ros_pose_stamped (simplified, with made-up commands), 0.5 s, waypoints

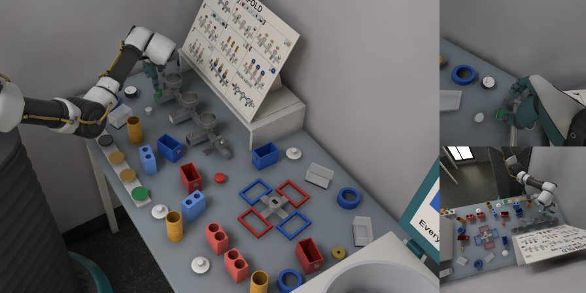R 608 -255 101, 1 0 -100, 77 64 1, 47, tips 15 15 125, 24 78 126, 6 75 125, -10 39 64, -21 39 59. Base. Camera -514 -887 1186, 63 23 -74, 34 -94 0
pose: {position: {x: 0.6082, y: -0.2553, z: 0.1010}, orientation: {x: 0.423, y: 0.906, z: 0.001, w: 0.006}}
gripper: {position: 0.0466}
thumb: {thumb_x: 0.0151, thumb_y: 0.0154, thumb_z: 0.1248}
index: {index_x: 0.0244, index_y: 0.0785, index_z: 0.1259}
middle: {middle_x: 0.0065, middle_y: 0.0755, middle_z: 0.1253}
ring: {ring_x: -0.0096, ring_y: 0.0391, ring_z: 0.0641}
little: {little_x: -0.0213, little_y: 0.0389, little_z: 0.0587}
base: {forward: 0.0000, left: 0.0000, turn_left: 0.000}

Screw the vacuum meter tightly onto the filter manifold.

pose: {position: {x: 0.6043, y: -0.1680, z: 0.0718}, orientation: {x: 0.423, y: 0.906, z: 0.002, w: 0.000}}
gripper: {position: 0.0552}
thumb: {thumb_x: 0.0153, thumb_y: 0.0122, thumb_z: 0.1243}
index: {index_x: 0.0240, index_y: 0.0814, index_z: 0.1256}
middle: {middle_x: 0.0060, middle_y: 0.0823, middle_z: 0.1250}
ring: {ring_x: -0.0096, ring_y: 0.0394, ring_z: 0.0654}
little: {little_x: -0.0210, little_y: 0.0389, little_z: 0.0589}
base: {forward: 0.0000, left: 0.0001, turn_left: 0.000}
